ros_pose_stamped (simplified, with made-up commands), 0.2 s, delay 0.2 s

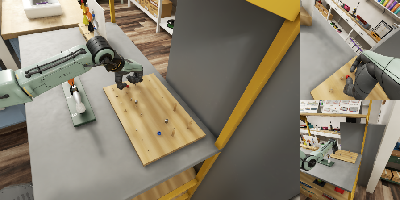R 753 -42 29, 2 0 -100, 99 14 2, 9, tips 22 36 129, 23 77 131, 8 52 89, -13 48 80. Base. Camera 408 -553 570, 48 51 -72, 77 -64 6
pose: {position: {x: 0.7526, y: -0.0415, z: 0.0286}, orientation: {x: 0.656, y: 0.755, z: 0.007, w: 0.007}}
gripper: {position: 0.0091}
thumb: {thumb_x: 0.0220, thumb_y: 0.0362, thumb_z: 0.1286}
index: {index_x: 0.0233, index_y: 0.0769, index_z: 0.1308}
middle: {middle_x: 0.0083, middle_y: 0.0519, middle_z: 0.0895}
ring: {ring_x: -0.0134, ring_y: 0.0483, ring_z: 0.0798}
base: {forward: 0.0000, left: 0.0000, turn_left: 0.000}

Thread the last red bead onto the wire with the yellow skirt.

pose: {position: {x: 0.7525, y: -0.0411, z: 0.0119}, orientation: {x: 0.656, y: 0.755, z: 0.007, w: 0.008}}
gripper: {position: 0.0044}
thumb: {thumb_x: 0.0220, thumb_y: 0.0402, thumb_z: 0.1286}
index: {index_x: 0.0243, index_y: 0.0719, index_z: 0.1308}
middle: {middle_x: 0.0083, middle_y: 0.0520, middle_z: 0.0896}
ring: {ring_x: -0.0134, ring_y: 0.0481, ring_z: 0.0792}
base: {forward: 0.0001, left: 0.0000, turn_left: -0.001}
